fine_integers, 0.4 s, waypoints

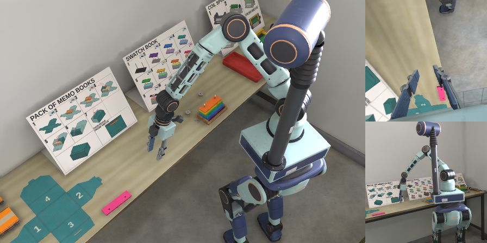R 238 483 102, 1 24 -97, -95 -30 -8, 47. Base. Camera -588 758 1292, 59 -29 -76, -45 -89 -1
23806,48307,10164,-23747,17249,2006,4699,0,0,0

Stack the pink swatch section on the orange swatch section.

16563,63108,8843,-21875,16218,6156,4699,1,-1,0
